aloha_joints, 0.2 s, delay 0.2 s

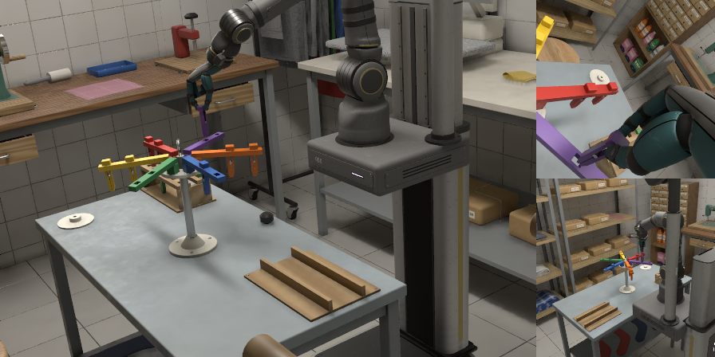R joints 11 -6 -3 119 -36 42 67, 431 -154 324, 4 3 -100, 53 -85 0, 3, tips 13 30 104, 13 54 104, 5 38 53. Torso joints 581. Base. Camera 1199 1418 775, -48 -81 -35, -84 54 -9
[0.199, -0.098, -0.051, 2.083, -0.624, 0.735, 1.166, 0.04, 0.013, 0.030, 0.104, 0.013, 0.054, 0.104, 0.005, 0.038, 0.053, 0.581, 0.000, 0.000, 0.000]

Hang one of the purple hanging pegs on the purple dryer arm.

[0.202, -0.090, -0.045, 2.108, -0.665, 0.700, 1.215, 0.00, 0.014, 0.037, 0.101, 0.015, 0.047, 0.102, 0.005, 0.038, 0.053, 0.581, 0.000, 0.000, 0.000]
